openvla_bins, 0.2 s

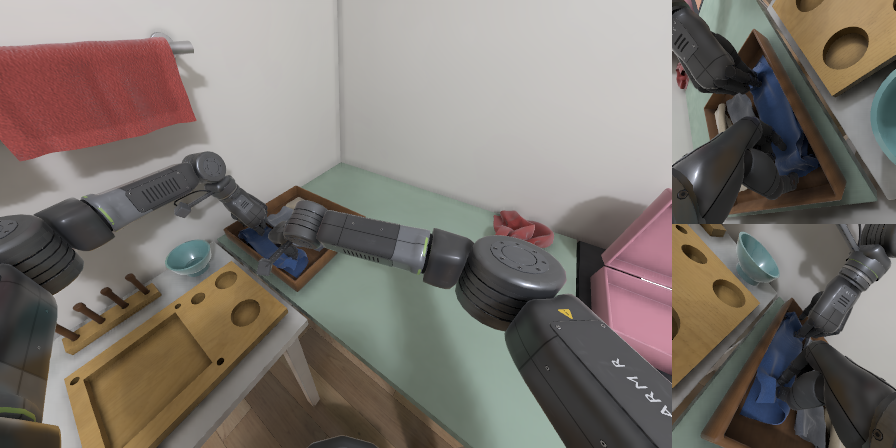R -121 82 602, 11 60 79, -78 -45 44, 0, tips 14 38 125, 17 50 125, 7 45 63, -10 43 56, -22 42 51. L -252 12 675, -18 38 91, -86 -51 5, 22, tips 15 -21 124, 15 -74 125, 7 -43 74, -10 -41 65, -22 -40 59. Base. Head 12 32. Camera 1261, -3 -75 -66

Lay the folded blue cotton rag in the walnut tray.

128 128 128 128 128 128 0 128 128 128 128 128 128 128 128 128 128 128 128 128 128 128 127 127 128 129 127 129 58 128 128 128 128 129 128 128 128 128 128 128 128 129 128 128 128 128 128 128 128
